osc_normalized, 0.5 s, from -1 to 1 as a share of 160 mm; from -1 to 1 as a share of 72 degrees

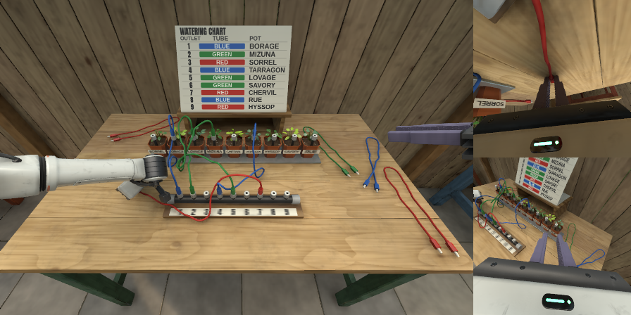R 514 -380 286, 70 45 -56, 54 -84 0, 24. L 563 374 17, 32 64 -70, -90 45 0, 12. Base. Head 0 45. Camera 150 0 575, 70 0 -71, 0 -100 0

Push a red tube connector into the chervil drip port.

[0.000, 0.000, 0.000, 0.000, 0.000, 0.000, 0.62, -0.047, -0.041, 0.301, 0.004, 0.044, -0.059, 1.00, 0.000, 0.000, 0.000, 0.000, 0.000]
